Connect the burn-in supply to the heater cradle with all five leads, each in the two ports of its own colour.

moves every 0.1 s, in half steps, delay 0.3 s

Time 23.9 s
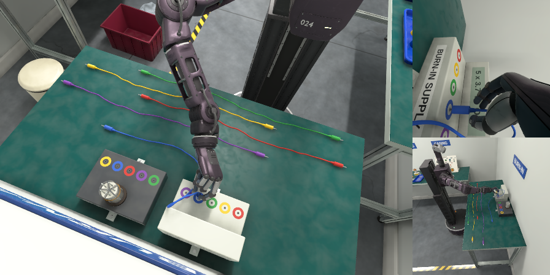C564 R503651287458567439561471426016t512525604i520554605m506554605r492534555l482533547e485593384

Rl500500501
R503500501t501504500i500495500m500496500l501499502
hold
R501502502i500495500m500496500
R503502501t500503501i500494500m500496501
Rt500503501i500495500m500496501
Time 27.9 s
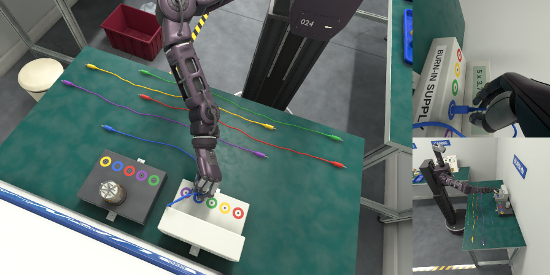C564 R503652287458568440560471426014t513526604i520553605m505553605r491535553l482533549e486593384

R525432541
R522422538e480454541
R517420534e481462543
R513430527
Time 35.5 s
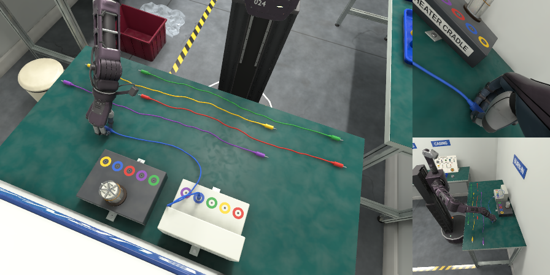C564 R428673343494600501463499407008t513531603i519552604m505550605r492534549l482533545e444594421

R504506503
hold
hold
Rm499490495r500501499
R504498503
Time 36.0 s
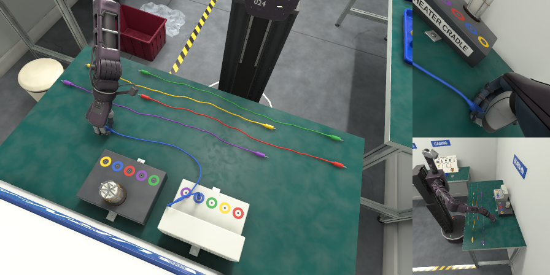C564 R428673343494600501463499407007t514531603i520551605m506550605r491535547l482535543e444594421

R504486503
R504464503
R506440499
R513428498488508495500
R517428498470522484500
R521434501454534476500
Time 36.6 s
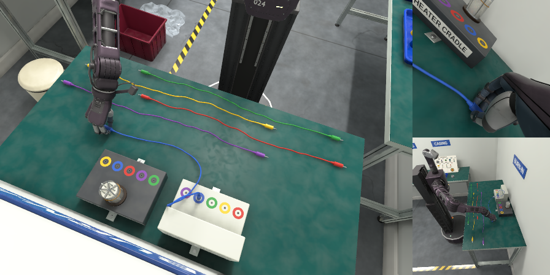C564 R428671343494600502463500407007t513531603i520551605m505550605r491536547l482535543e444593423

R524436499448538472500
R525440492445540472500
R525442483444540470500
R523448475444540470500
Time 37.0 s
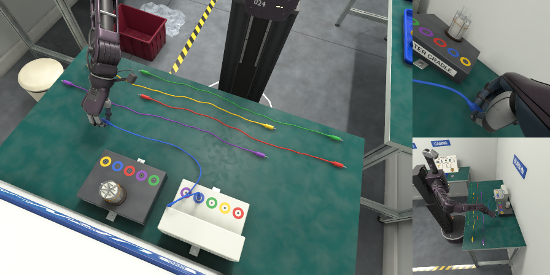C564 R431658342502599486452489413007t513531603i520551605m505550604r491536547l482535543e442591431

R520450470444540470500
R520454463444540470500
R517456458444540470500
R517460453443540471500t500518492e509524455
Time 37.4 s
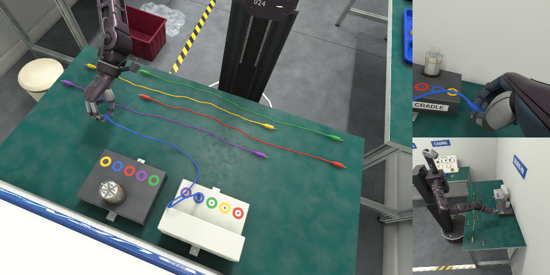C564 R436646339511587451428473436007t513531603i520551605m505550604r491536547l482535543e441594439

R516464452444542472500e513532446
R519468448445540472500e521548436
R519476444445540472500e533574432
R523488439445538472500e552606429
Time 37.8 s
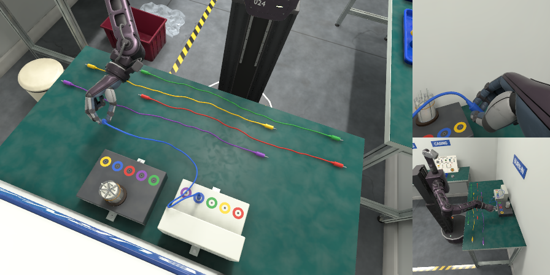C564 R439637330508561421410471468007t513531603i520551605m505550605r491536547l482535543e442599434

R523508439445538472500e580646433
R521530449452536475500e604658443
R515546463464528482500e613642457
R511552477479518490500e597604471
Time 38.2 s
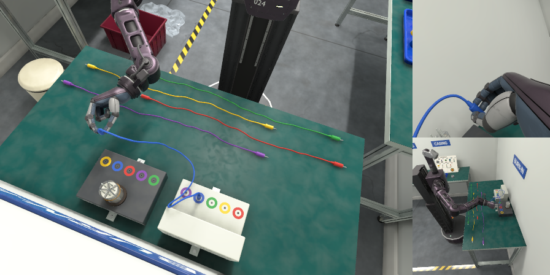C564 R441631319494529404401483501007t512530603i520550605m505550605r491536547l482535543e447611422

R510548484491508496500e572566484
R508532489e544536489
R506514495
hold
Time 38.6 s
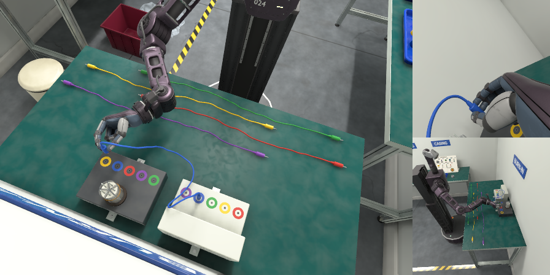C564 R444638310478507403402499522007t512530603i520550605m505550605r491536547l482535543e466637413

hold
Rt503518492
hold
hold
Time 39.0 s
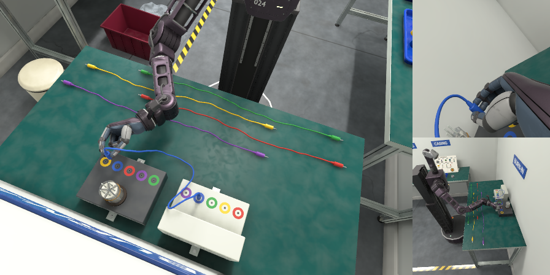C564 R444642309477506403403500523007t512530603i520550605m505550605r491536547l482535543e472642412

R502508499503500501500e509506500
R502524499506500499500e520516499
R504540498508500498500e530522501
R504546500509500500500e531524500
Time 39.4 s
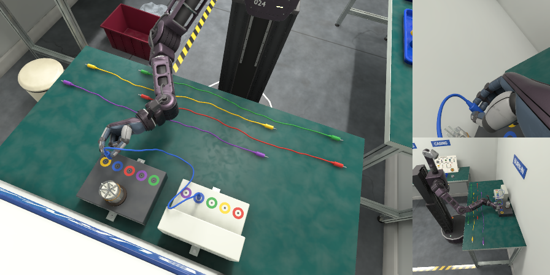C564 R444642309477506403403500523007t513530603i520550605m505550604r491536547l482535543e472642412

R503540501e527520500
R501534502e522516500
R503524501e518512500
R503518501e517510498
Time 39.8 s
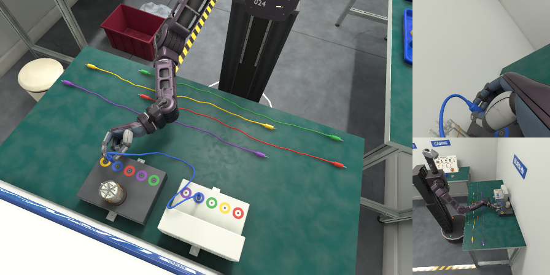C564 R445649308477510403403500523007t513530603i520550605m505550604r491536547l482535543e477645411

R503512501e515508499
R503510501e513508500
R503508501e513508500
R501506502e513508500
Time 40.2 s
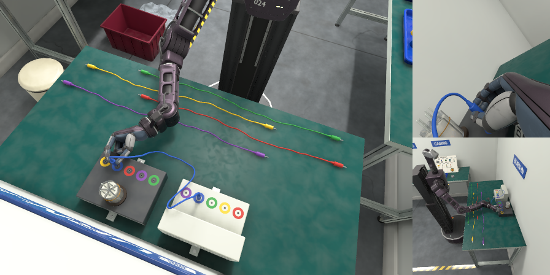C564 R445655309477511403403499523007t513530603i520550605m505550604r491536547l482535543e481648411

R501502502
hold
R503500501
hold
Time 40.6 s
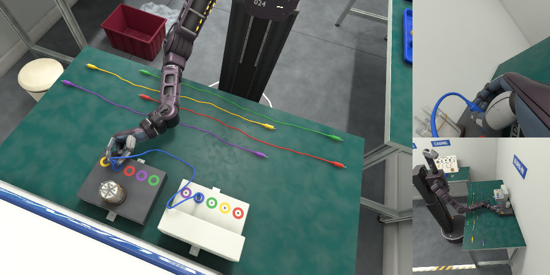C564 R444656309477511403403499523007t513530603i520550605m505550604r491536547l482535543e483649411

hold
R502500499516500496500e508502498
R501500497532500493500
R502504499539500489500
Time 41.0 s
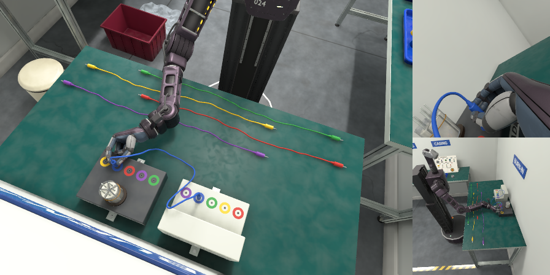C564 R444657309477511403403499523007t513530603i520550605m505550604r491536547l482535543e484650411

R504508503534500492500
R504510503521500494500t501517493i498490496
hold
hold
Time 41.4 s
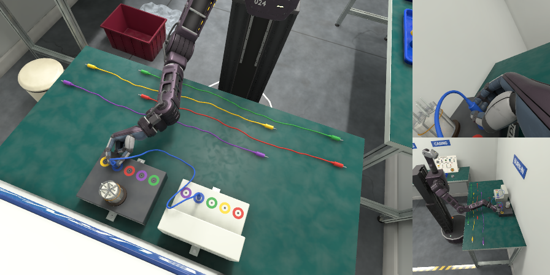C564 R444657309478529407403499523007t514531603i520551605m505550604r491536547l482535543e484649410

hold
R501500502t499513495i499492497m500493497
R500496500501500502500t500504499i500497499m500498499
R502490499510502506500t500499500i500501500m500501500
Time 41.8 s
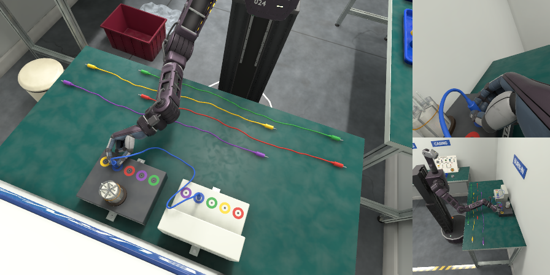C564 R445658309479536409403500523006t515531603i520550605m505549604r491536547l482535543e484649410

R501484497521502510500t500498500i500502500m500502500
R502476495531502513500
R502470495538500517500
R502470495542500517500
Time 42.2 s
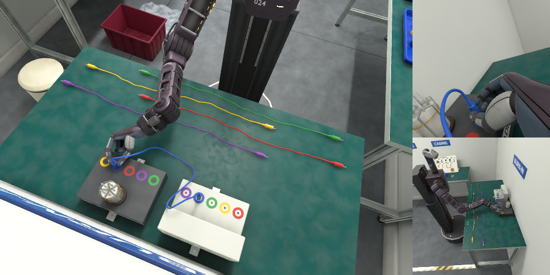C564 R445658309477539411403497523009t514529603i520552605m505550604r491536547l482535543e483648410

R502472495542502517500
R502476495537502515500m500501500r500500501l500500501
R503480496530500514500t499498501m500502501r500500503l500499503
R504488498518500509500t499497501i500501500r500497504
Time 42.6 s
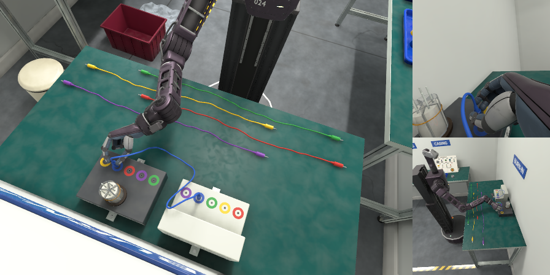C564 R444653308472557423404481521011t514528603i520553605m505551604r491536547l482535543e482645405

Rm500502501r500498505l501498505
Rr500499502l500500503
R501498502500500500500t499499500r500500502
Rr500500502l500500501
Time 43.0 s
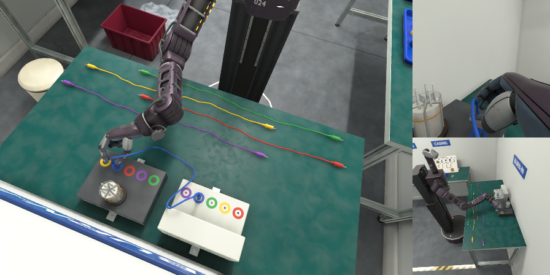C564 R444651308467567434406471517014t514526604i520553605m505553605r491534550l482534545e482641400

Rl501499502
R503498501t500504500i500497500m500495500r500500503
R503500501
R503502501i500496500m500495500
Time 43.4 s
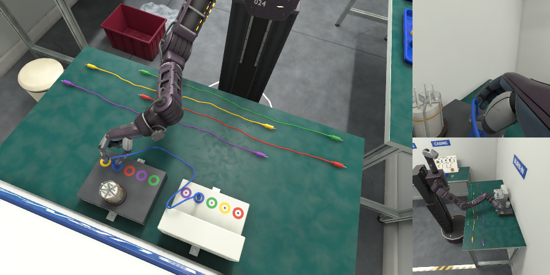C564 R444651308467568434406471517016t513525604i520553605m505554605r492534553l482534548e482640400

Rt500503500i500496500m500495500
Rt499503500i500496500m500495500
Ri500496500m500495500
R503500501t500503501i500496501m500495500
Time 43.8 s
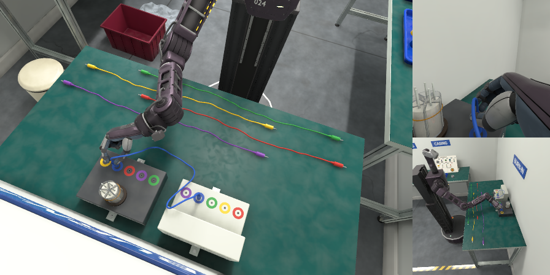C564 R444651308467568434406471517008t513529604i520550605m505549605r492534555l482533550e482640400

Rt500499500i500496500m500500499
R503504501i500495500m500500499
R502510499i500493498
R501516497
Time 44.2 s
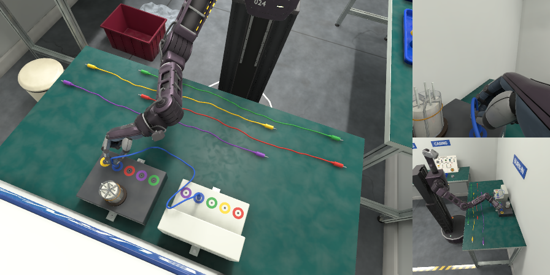C564 R444651308467567434406471517002t513531605i520546606m506545606r492534555l482533550e482640400

R501522497t500506499i498497499m500498499
R504528498t501514495i497495497m499494497r500500498l500500498
R504536498t500515495
R503538496t499514495i497492497m499492497r500500497
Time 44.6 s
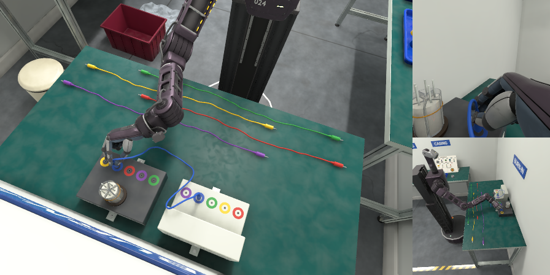C564 R444653307467567434406471517002t514529604i521541605m506545605r492534555l482533550e483641400

Rt499514495m499491496l501500498
R501524497t496513495i497490496m499489495r500500498
hold
Rt495513494i497488495m500488495r500500498l500500498
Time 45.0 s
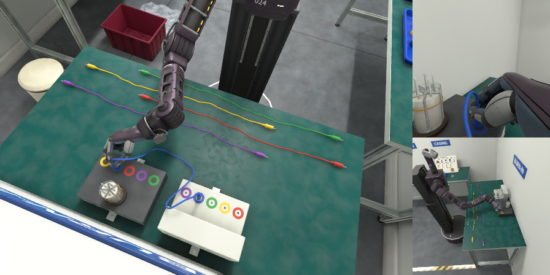C564 R445655307466566433406470518000t520535603i520545606m505548606r492533553l482533548e484641400

hold
R502516499t495514494i497488495m500488494r500500498
R502506499t494509496i498492496m499491495r500501500
R500490500t492497501i500502499m498499498r500500503l500500501
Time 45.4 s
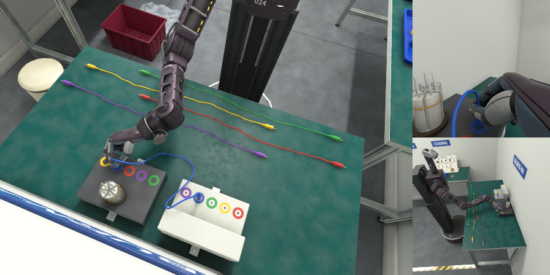C564 R445656307466566433406470518000t521537602i520544606m505547606r492533551l482533546e484641400

R503480501t491488503i500509500m499506500l500501503
R504474503t491486502i501510500m499508500r500499503l500501503
R504476507t493486502i500507500m500508500r500500502l500500503
R501480506t496492501m500504500
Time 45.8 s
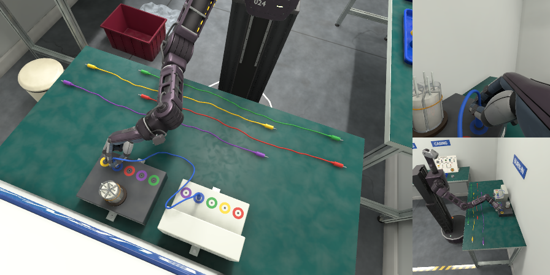C564 R444655307467568434406471517000t520537602i520545605m506547605r492533552l482533546e484641400

R502488504t500498500m500501500
R503492501t501501500r500501501l500500501e510506497
Rt501502500m500499500
R503498501
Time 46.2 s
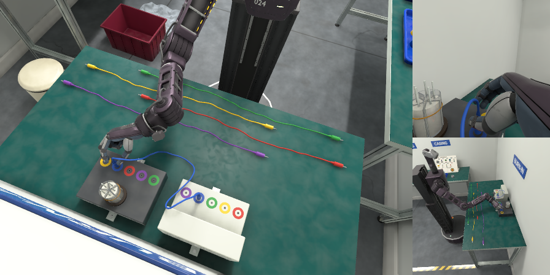C564 R444651308467568434406471517019t511522605i520554605m505555605r492533554l482533549e483641400

hold
hold
hold
R503500501t500506500i500495500m500496500
hold
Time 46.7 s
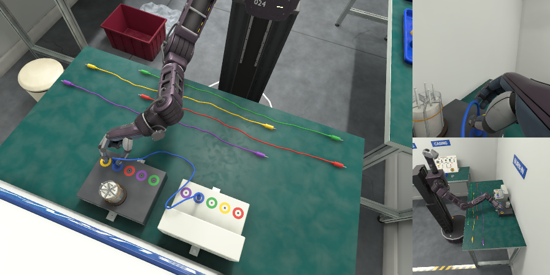C564 R444651308467568434406471517017t512524605i520554605m505554605r492534555l482533550e484642400

R503500501t500506500i500495500m500496500
Rt500506500i500495500m500495500
R503500501t500505500i500495500
Rt500506500i500495500m500495500
Rt500501499i500494499m500495500
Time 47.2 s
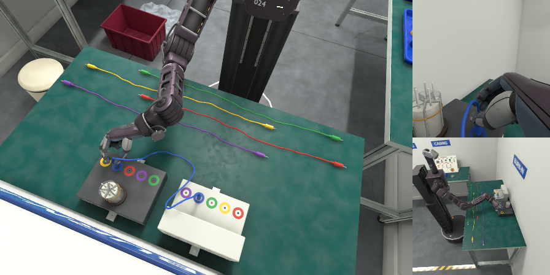C564 R444651308467568434406471517008t512529605i520549605m505551605r492534555l482533550e484642400

R501500502i500494499m499500500
R500506500i499494499
R502514499t500503499i499497499m500498499
R504520498t501510497i498498499m500494498
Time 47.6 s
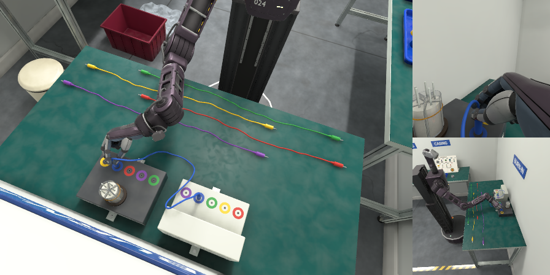C564 R444651308467568434406471517000t513533605i521544606m506547606r492534555l482533550e484642400

R504528498t501518493i498495497m500491496r500500498l501500498
R504534498t502524489i497493496m499488494
R504538498t501522490i497493496r500500497
R501538497l500500498
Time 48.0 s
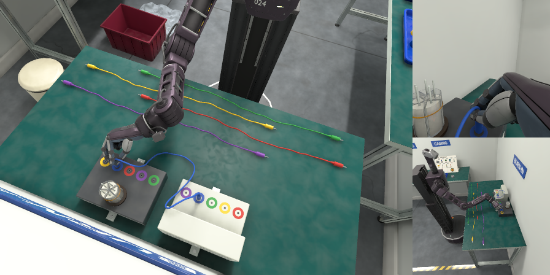C564 R444652307467567434406470517000t513532605i520539605m505546605r492534555l482533550e485642400

Rr500500498
Ri499490495r500500498l500500498
hold
R500528500r500500498l500501498
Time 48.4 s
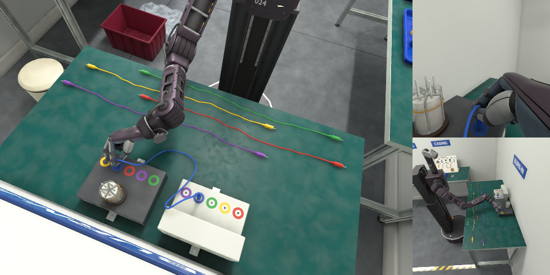C564 R445654307466566433406470517000t514536604i518542605m506547606r492534552l482533548e485642399

hold
R500518500t500515493i498491496m498488495r500500498l500501498
R497504504t500511495i498493497m498490496r500501498
R497494504t499509497i498494498m499491497l500501498
R497488504t499508497i498496498m500492497
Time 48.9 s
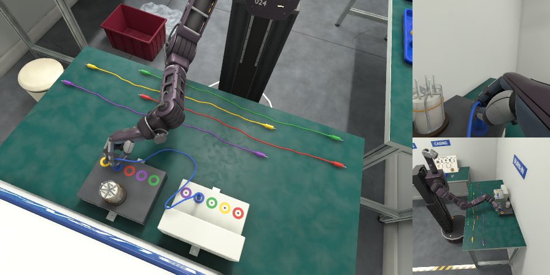C564 R445655307466566433406470517000t515537603i520543605m506548606r492534550l482534545e485642399

R500484504t499507498i499496499r499501499
R502484504i500497499m499494498
Rt499507497m499495498
Rt500508497r500501500l500500501
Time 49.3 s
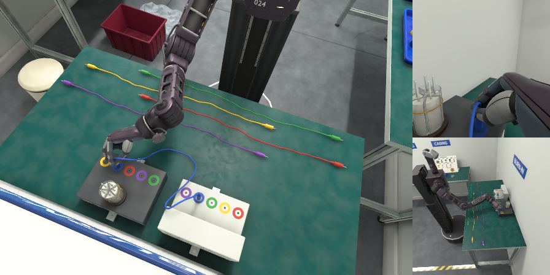C564 R444653307467568434406471517000t514535604i519541605m506546606r492535548l482535543e485642400

R504492503
Rr500500501l500499501
Rt500507498
hold
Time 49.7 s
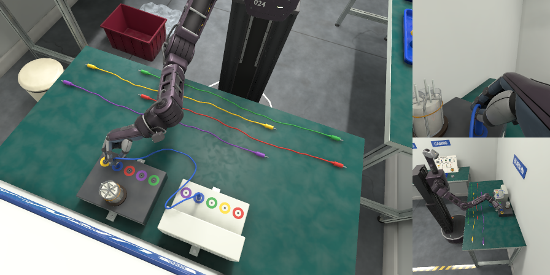C564 R444653307467568434406471517000t513534604i520541605m505545606r491536547l482535543e485642400

Ri499498499m500496498r500500501l501500501
R502498504t500503499i500502500m500499499r500500502
R502500504t500496499i501508500m500505499r500500503l501499503
Rt500491500i501512501m500508500r500497504l501498504
R503500505t499491500i500511501m500509500r500498504l500499505
R506494508t499493500i499507500m500506500
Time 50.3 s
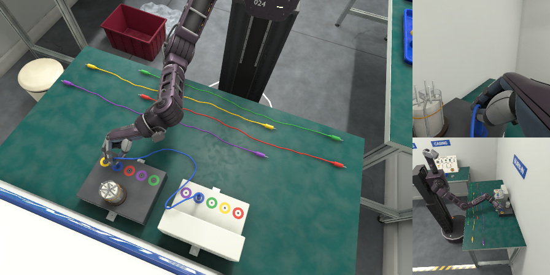C564 R444652307467567434406471517000t513534605i520542605m505545606r492535549l482535545e485642400

R510484515t500497500m500502500r500500502l500500502
R513466527e513520516
R514450540502498499500r500500501e523528520
R506430553510488502500r500501501e522528522
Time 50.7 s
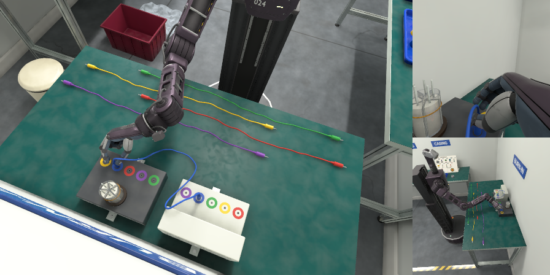C564 R444652308467568434406471517015t512525604i520553606m505554605r492533554l482533549e485642400

R491414563520476504500e506520521
R464418574526466507500e473508531
R439432584530462507500e438494547
R420458590533458508500e411484567
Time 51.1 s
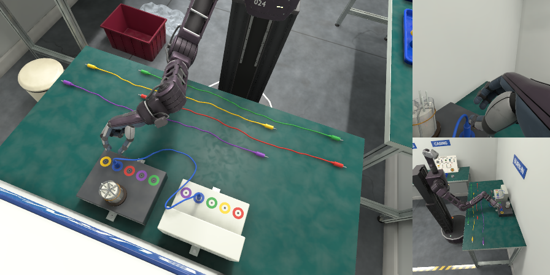C564 R446644315469569435405471514017t513524604i520554605m505554605r492533555l482533550e488647403

R412480591533458508500e399474584
R409498591533458508500e402470594
R407502592533458508500e405456601
R406506590533458508500e399430616
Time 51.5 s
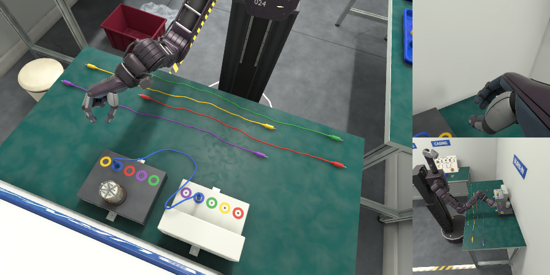C564 R437631330481580443407467485017t513524604i520554605m505554605r492534555l482533550e478646412

R406506590535458507500e402408621
R406508590534458505500e422406604
R408508589533458503500
R407510587532458506500
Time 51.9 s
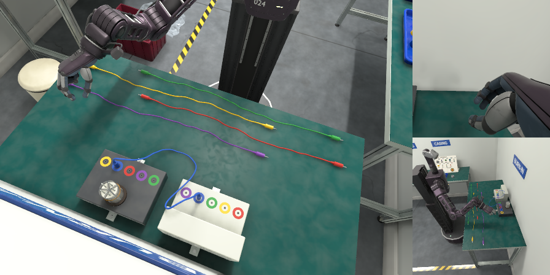C564 R419632348490590457417469453017t513524604i520554605m505554605r492534555l482533550e460638431

R411516585532458506500
R413532584533458508500
R422552580533460508500
R431574573530464507500
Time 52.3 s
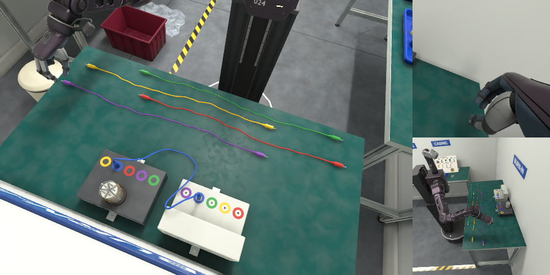C564 R401634365496597476435479427017t513524604i520554605m505554605r492534555l482533550e448622447

R443590565525470505500
R458590550515480504500
R471582539508490503500
R480562528
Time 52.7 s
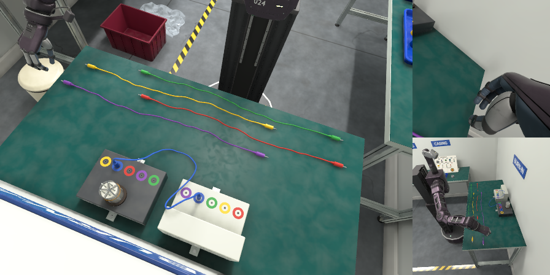C564 R385643381496600495457494410017t513524604i520554605m505554605r492534555l482533550e444614448

R488542520
R495522512
hold
hold
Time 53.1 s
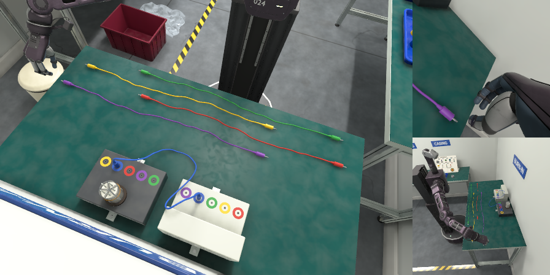C564 R377660390495600501465500406017t513524604i520554605m505554605r492534555l482533550e445615442

hold
R512504496
R521510494
R530516489
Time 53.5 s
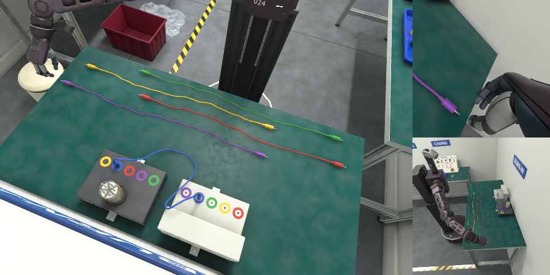C564 R377662391494600502465500406017t513524604i520554605m505554605r492534555l482533550e445615441

R535520489500502500500
R535528489
R531534491
R520534495
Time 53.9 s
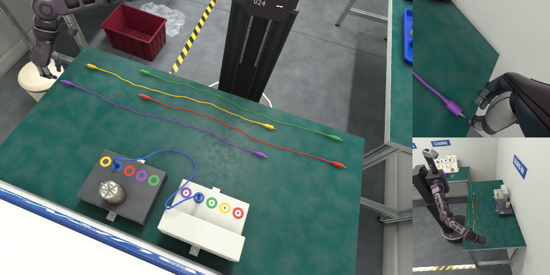C564 R379664390494600502465500406017t513524604i520554605m505554605r492534555l482533550e446618444

R510530497
R504524498501500502500
R502516499
R503508501
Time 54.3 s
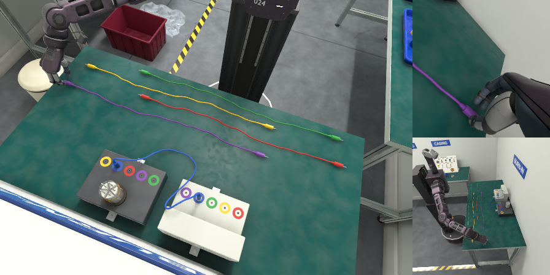C564 R385669388494600502464500407017t513524604i520554605m505554605r492534555l482533550e448623447

hold
hold
hold
Ri501500501e494492501
